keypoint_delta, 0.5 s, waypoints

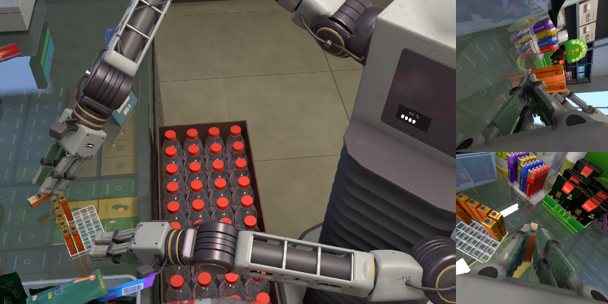R -347 816 637, -54 70 -47, -65 0 76, 16. L -229 847 509, -93 31 19, -30 -95 5, 0. Camera 875, 1 75 66, 100 -1 0

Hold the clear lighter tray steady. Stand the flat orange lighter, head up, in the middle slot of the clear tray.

R500483500490500512510500489 L500503500499498499502506499
